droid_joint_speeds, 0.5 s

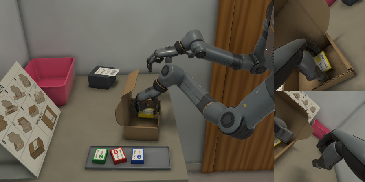R joints 2 22 -20 123 0 -63 26, 569 -178 944, 35 4 -94, 93 12 35, 39, tips 16 19 124, 26 75 125, 6 74 125, -13 40 66. L joints 33 13 -52 86 0 -79 68, 591 -11 826, 0 0 -100, -99 -12 0, 61, tips 17 -9 124, 27 -86 125, 6 -86 125, -14 -42 57. Torso joints 673. Base. Camera 393 1103 1577, 18 -85 -50, -98 -19 -3

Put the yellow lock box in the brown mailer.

[0.00, 0.00, 0.00, 0.00, 0.00, 0.00, 0.00, 0.59, 0.000, 0.000, 0.000, 0.000, 0.000, 0.000, 0.000, 0.000, 0.000, 0.000, 0.000, 0.000, -0.01, -0.01, -0.03, -0.09, -0.02, 0.09, 0.03, 0.34, -0.002, 0.029, 0.001, 0.000, -0.014, 0.000, 0.000, -0.016, 0.003, 0.000, 0.000, 0.000, 0.001, 0.000, 0.000, 0.000]
